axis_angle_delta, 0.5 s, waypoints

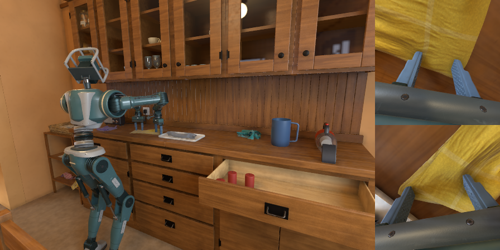R 521 -182 200, 2 4 -100, 41 91 4, 80. L 547 64 199, -1 0 -100, -32 95 0, 49. Base. Camera -845 -1265 599, 85 49 -20, 50 -87 -3

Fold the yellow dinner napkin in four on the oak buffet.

right position: 0.3 0.0 1.4; rotation: -0.72 0.59 -0.37 2.3; gripper: 7.2
left position: -0.6 0.1 1.2; rotation: 0.97 -0.21 0.14 0.1; gripper: 5.8
